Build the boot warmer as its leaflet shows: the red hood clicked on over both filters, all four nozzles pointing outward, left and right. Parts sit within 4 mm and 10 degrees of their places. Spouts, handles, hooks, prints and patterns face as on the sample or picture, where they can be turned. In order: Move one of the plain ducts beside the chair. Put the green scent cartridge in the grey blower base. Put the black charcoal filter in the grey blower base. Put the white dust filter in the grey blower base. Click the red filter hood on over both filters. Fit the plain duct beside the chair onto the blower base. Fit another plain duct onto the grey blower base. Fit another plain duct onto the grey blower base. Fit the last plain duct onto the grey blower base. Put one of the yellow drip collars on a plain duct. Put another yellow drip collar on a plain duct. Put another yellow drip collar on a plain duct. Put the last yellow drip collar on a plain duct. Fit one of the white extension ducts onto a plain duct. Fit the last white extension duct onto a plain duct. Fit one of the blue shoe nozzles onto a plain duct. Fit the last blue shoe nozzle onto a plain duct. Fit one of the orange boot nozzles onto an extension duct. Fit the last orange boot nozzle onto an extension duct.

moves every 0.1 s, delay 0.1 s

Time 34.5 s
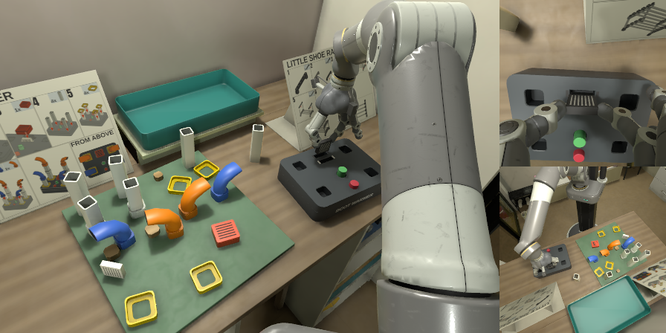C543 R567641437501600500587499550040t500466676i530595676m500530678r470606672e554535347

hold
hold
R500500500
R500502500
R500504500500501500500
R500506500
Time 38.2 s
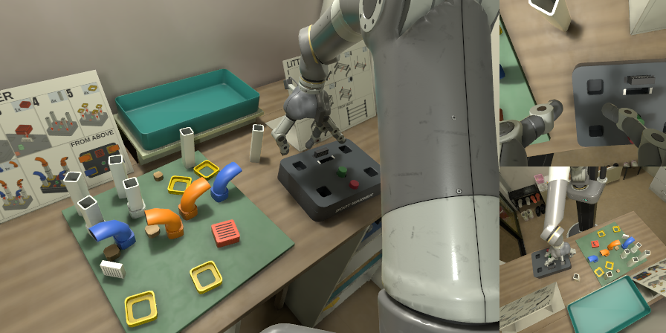C543 R538633415501600501592498538054t500460676i530624657m500538678r470623659e539513328

R457497469499507501500
R458497470499507500500
R457497470499507500500
R457498470499507500500
R457499469500507501500
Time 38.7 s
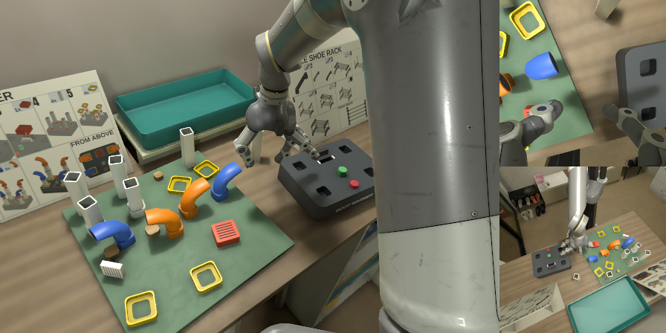C543 R514631397501600500597499525054t500460676i530624657m500538678r470624657e530506316

R457499469500507501500
R457498469499507500500
R457498470499507500500
R457499470500507500500
R457499469500507501500
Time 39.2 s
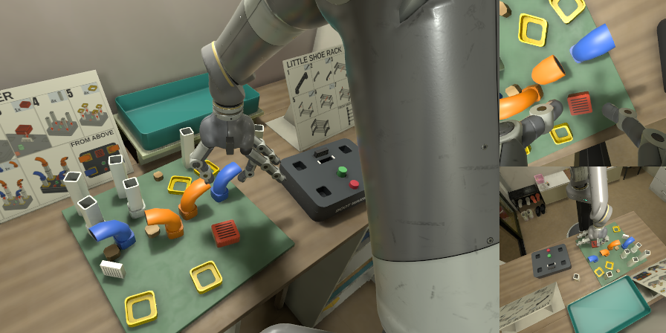C543 R491631380501600500599499511054t500460676i530624657m500538678r470624657e522503305

R457499469500507501500
R457499470499507500500
R457501469499506500500
R457502469500506500500
R457503469500506501500
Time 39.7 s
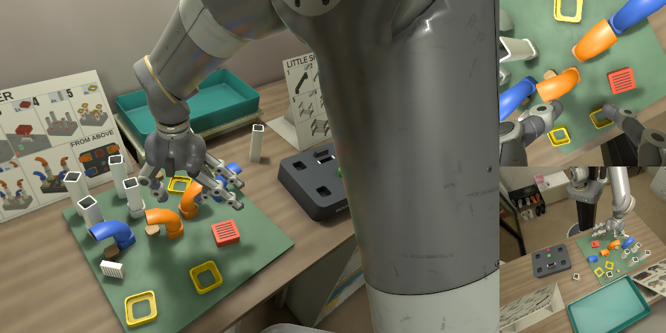C543 R467631362501600500600499498054t500460676i530624657m500538678r470624657e514502298

R457504470500506501500
R457507470500505500500
R458510471500504500500
R462516473500504501500
R468521477500503501500
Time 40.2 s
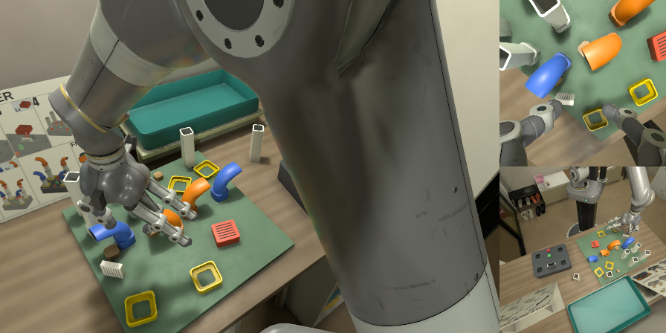C543 R444635344501600500599499487054t500460676i530624657m500538678r470624657e502506293

R481526486
R492528494
R499524499
R501518500
R501509500500501501500
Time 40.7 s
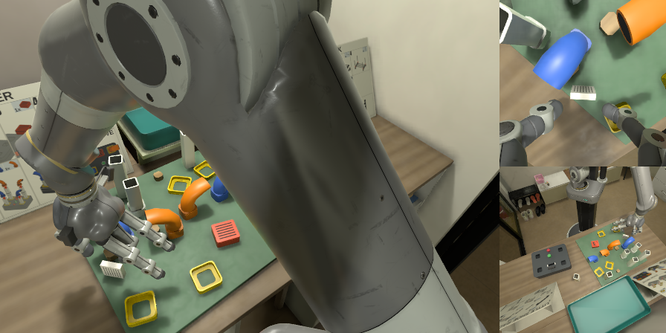C543 R437648339501600500599500486054t500460676i530624657m500538678r470624657e494512295

hold
R501499501500500500500
hold
R500500500
R500501500
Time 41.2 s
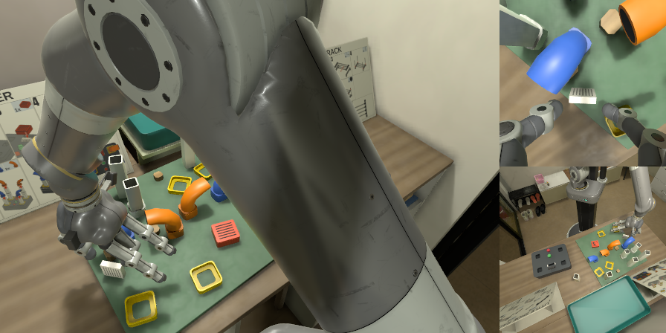C543 R437650339500600500599500485054t500460676i530624657m500538678r470624657e494513295

R501505500
R501509500
R500512500
R500514500
R500512500
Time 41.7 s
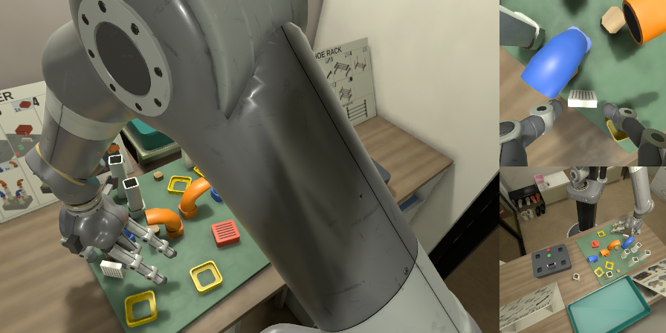C543 R437654339500600500599500485054t500460676i530624657m500538678r470624657e492515296

R500509500
hold
R501501500
hold
hold
